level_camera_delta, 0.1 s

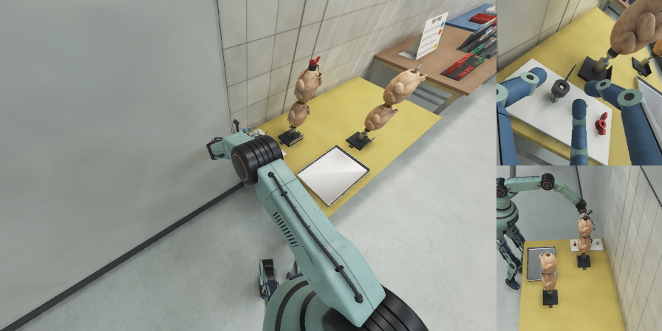R 37 631 621, 69 31 66, 69 -1 -72, 39, tips 0 -50 147, 14 8 147, -14 8 147. Base. Head 0 56. Camera 754, 0 83 56, 100 0 0

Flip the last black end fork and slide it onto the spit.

R507512505t500500500i500500501m501500500 B500500500
